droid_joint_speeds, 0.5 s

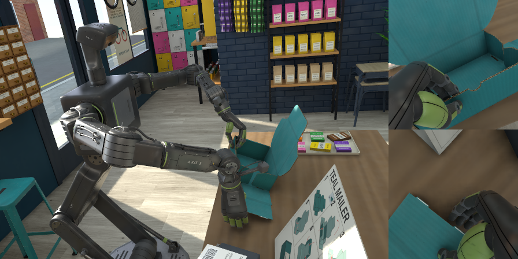R joints 96 41 -119 75 104 -60 114, 568 -241 859, 1 67 -74, 12 -73 -67, 46, tips 15 16 124, 21 78 125, 4 77 125, -13 79 122, -28 80 110. L joints 88 38 -94 103 68 -59 82, 516 56 941, -18 -38 -91, -98 -2 20, 0, tips 18 -45 122, 22 -57 125, 4 -56 124, -12 -54 121, -27 -54 109. Torso joints 411. Base. Camera 662 -1068 1523, -24 89 -40, 97 21 -12

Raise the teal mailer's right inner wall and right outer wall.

[0.03, -0.10, 0.00, 0.08, -0.09, 0.01, 0.20, 0.52, 0.000, 0.000, 0.000, 0.000, 0.000, 0.000, 0.000, 0.000, 0.000, 0.000, 0.000, 0.000, 0.000, 0.000, 0.000, 0.00, 0.00, 0.01, -0.01, 0.01, 0.00, -0.01, 1.00, 0.000, 0.000, 0.000, 0.000, 0.000, 0.000, 0.000, 0.000, 0.000, 0.000, 0.000, 0.000, 0.000, 0.000, 0.000, 0.000, 0.000, 0.000, 0.000]
